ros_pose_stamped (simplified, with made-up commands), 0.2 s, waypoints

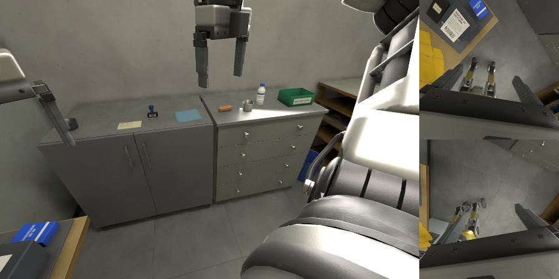R 345 -373 373, 0 0 -100, 0 -100 0, 110. L 402 -15 327, 0 0 -100, 0 -100 0, 110. Base. Head -47 35. Camera 98 -65 473, 56 -60 -57, -73 -68 0
right_pose: {position: {x: 0.3449, y: -0.3733, z: 0.3729}, orientation: {x: -1.000, y: 0.001, z: 0.000, w: 0.000}}
right_gripper: {position: 0.1100}
left_pose: {position: {x: 0.4019, y: -0.0148, z: 0.3266}, orientation: {x: -1.000, y: 0.000, z: 0.000, w: 0.000}}
left_gripper: {position: 0.1100}
base: {forward: 0.0000, left: 0.0000, turn_left: 0.000}
head: {pan: -0.825, tilt: 0.608}

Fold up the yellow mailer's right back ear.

right_pose: {position: {x: 0.3461, y: -0.3730, z: 0.3725}, orientation: {x: -1.000, y: 0.000, z: 0.000, w: 0.000}}
left_pose: {position: {x: 0.4032, y: -0.0142, z: 0.3261}, orientation: {x: -1.000, y: 0.000, z: 0.000, w: 0.000}}
base: {forward: -0.0011, left: 0.0000, turn_left: 0.038}
